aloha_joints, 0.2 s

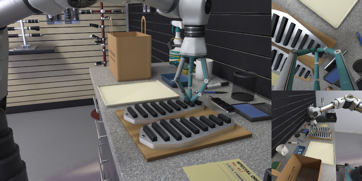R joints 117 24 -117 75 114 -79 32, 711 -159 46, 0 0 -100, 98 20 0, 3, tips 0 -8 200, 7 3 199, -7 3 199. Torso joints 289. Base. Camera 432 -833 323, 13 94 -33, 99 -14 -1
[2.050, 0.415, -2.047, 1.308, 1.998, -1.381, 0.564, 0.02, 0.000, -0.008, 0.200, 0.007, 0.003, 0.199, -0.007, 0.003, 0.199, 0.289, 0.000, 0.000, 0.000]

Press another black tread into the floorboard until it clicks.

[2.033, 0.412, -2.049, 1.300, 1.993, -1.375, 0.559, 0.03, 0.000, -0.009, 0.199, 0.008, 0.006, 0.200, -0.008, 0.005, 0.200, 0.288, 0.000, 0.000, 0.000]
